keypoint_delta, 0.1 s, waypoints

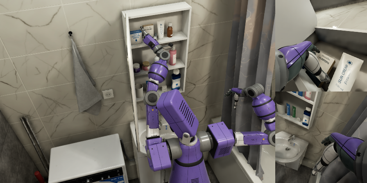R 553 1061 1121, -21 98 5, -17 -9 98, 96, tips 15 -12 123, 21 106 124, 4 106 125, -13 107 122. L 31 668 1422, -7 -17 98, 83 54 15, 70, tips 15 11 123, 15 -105 124, 6 -43 74, -10 -40 66. Camera 2417, -4 64 77, 100 7 0

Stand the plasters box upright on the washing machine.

R499500500501499500502500500t500500500i500500500r500500500 L500500506500499500499501500t500500500i500500500m500499500r500499500
